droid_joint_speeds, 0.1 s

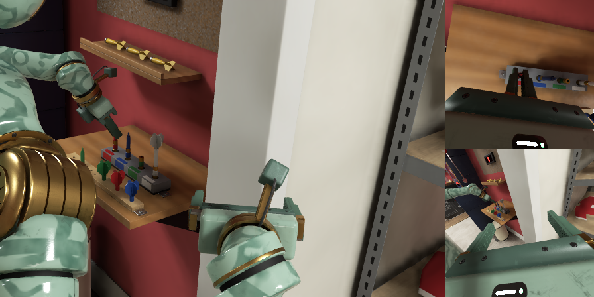R joints -10 38 59 142 -86 81 -54, 366 -303 264, 63 76 -17, 77 -64 0, 110. L joints 82 78 -76 114 -137 68 21, 562 390 81, 55 -3 -83, -5 -100 0, 8. Torso joints 205. Base. Camera -90 -760 616, 61 69 -39, 77 -63 9

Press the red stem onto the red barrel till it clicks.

[0.01, 0.01, 0.00, 0.00, 0.00, 0.00, 0.01, 0.00, 0.00, -0.03, 0.00, -0.02, -0.01, 0.01, 0.01, 1.00, -0.002, 0.000, 0.000, 0.00]
